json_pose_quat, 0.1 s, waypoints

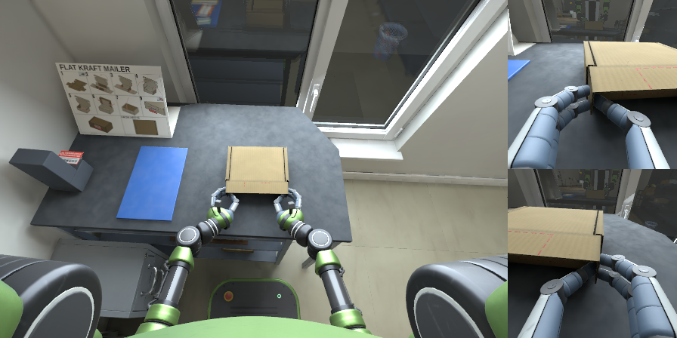R 468 -117 867, 95 6 -31, 10 -99 12, 0, tips 0 -1 143, 12 16 146, -12 12 145. L 473 101 867, 94 -13 -31, -15 -99 -4, 0, tips 0 6 143, 12 -10 146, -12 -8 144. Base. Head 0 60. Camera 97 0 1699, 50 0 -87, 0 -100 0
{"right": {"position": [0.468, -0.117, 0.867], "rotation": [0.019, 0.806, 0.076, 0.587], "gripper": 0.000, "thumb": [0.000, -0.001, 0.143], "index": [0.012, 0.016, 0.146], "middle": [-0.012, 0.012, 0.145]}, "left": {"position": [0.473, 0.101, 0.867], "rotation": [0.027, 0.806, -0.075, 0.587], "gripper": 0.000, "thumb": [0.000, 0.006, 0.143], "index": [0.012, -0.010, 0.146], "middle": [-0.012, -0.008, 0.144]}, "base": [0.000, 0.000, 0.000], "head": [0.001, 1.047]}

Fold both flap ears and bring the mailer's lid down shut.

{"right": {"position": [0.474, -0.117, 0.861], "rotation": [0.022, 0.777, 0.075, 0.624], "thumb": [0.000, 0.016, 0.133], "index": [0.012, 0.000, 0.139], "middle": [-0.012, -0.004, 0.138]}, "left": {"position": [0.479, 0.101, 0.861], "rotation": [0.026, 0.776, -0.080, 0.625], "thumb": [0.000, -0.004, 0.137], "index": [0.012, 0.000, 0.142], "middle": [-0.012, 0.001, 0.141]}, "head": [-0.002, 1.047]}
